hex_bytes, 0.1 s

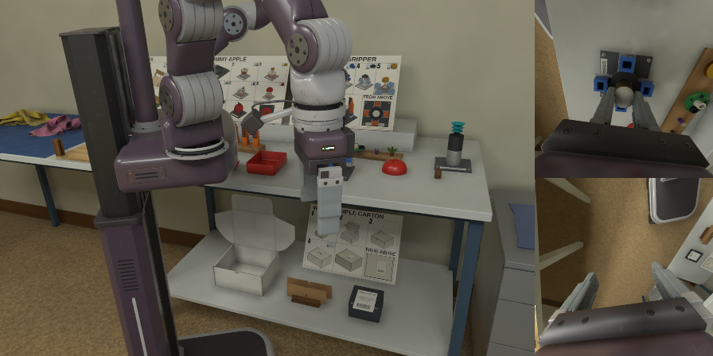R 60 277 532, 0 100 0, -14 0 99, 94. L 203 449 1329, 0 100 0, 44 0 90, 33. Base. Camera 557, -2 39 92, 100 5 0

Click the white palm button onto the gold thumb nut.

8008008008008008000008027FE822800800800FF8800800800
